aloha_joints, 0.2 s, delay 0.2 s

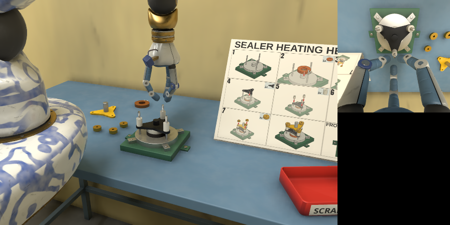R joints 63 37 50 119 -42 44 -46, 423 -151 129, -1 0 -100, 50 87 0, 19, tips 0 -17 146, 15 9 147, -15 8 147. Torso joints 583. Base. Camera -280 -458 404, 85 35 -39, 38 -92 0
[1.103, 0.647, 0.872, 2.084, -0.739, 0.760, -0.803, 0.13, 0.000, -0.017, 0.146, 0.015, 0.009, 0.147, -0.015, 0.008, 0.147, 0.583, 0.000, 0.000, 0.000]

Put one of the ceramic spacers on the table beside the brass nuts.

[1.054, 0.684, 0.815, 2.094, -0.791, 0.711, -0.756, 0.13, 0.000, -0.017, 0.147, 0.016, 0.009, 0.147, -0.015, 0.008, 0.147, 0.583, 0.000, 0.000, 0.000]
